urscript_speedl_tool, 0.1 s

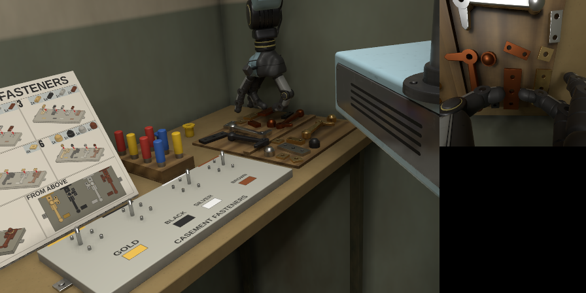R 111 362 1227, 0 100 0, -72 0 69, 22, tips 0 -25 158, 30 101 173, 0 20 161, -30 99 174. Base. Camera 401, -4 35 93, 99 11 0

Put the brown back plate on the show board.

speedl(in_tool([0.000, 0.000, 0.000, 0.00, 0.00, 0.00]), a=5)
rq_move(244)
set_thumb([0.000, 0.000, 0.000])
set_index([0.000, 0.000, 0.000])
set_middle([0.000, 0.000, 0.000])
set_ring([0.000, 0.000, 0.000])
set_base([0.000, 0.000, 0.00])
